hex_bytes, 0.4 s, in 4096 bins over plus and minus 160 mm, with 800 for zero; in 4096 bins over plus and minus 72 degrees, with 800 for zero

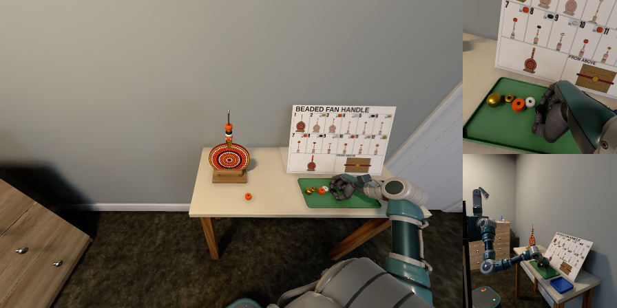R 411 553 376, -40 91 7, 17 0 99, 9, tips 16 30 107, 18 63 108, 7 45 63, -10 43 56, -22 42 51. Base. Head -25 42. Camera 556, 0 67 74, 100 0 0

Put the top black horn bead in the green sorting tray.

8178017CE7FC80180DE1B8057C78237F0870824800800800800800800800800800800800800800800
